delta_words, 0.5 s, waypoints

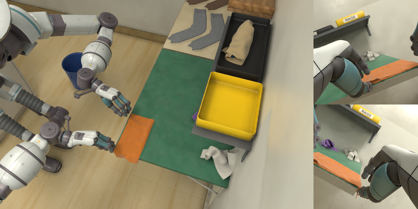R -233 1084 506, 65 75 -10, 72 -66 -20, 22, tips 21 37 153, 30 79 154, 6 79 154. L -180 1077 686, 50 74 -45, -72 65 25, 20, tips 21 -38 153, 30 -78 155, 6 -78 154. Base. Camera 1918, -1 83 56, 100 1 0

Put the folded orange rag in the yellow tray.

R left 15 near 21 ccw 17 tipleft 2 open 5t500497500i500503500m500503500 L right 0t500500500i500500500m500500501 B500500500
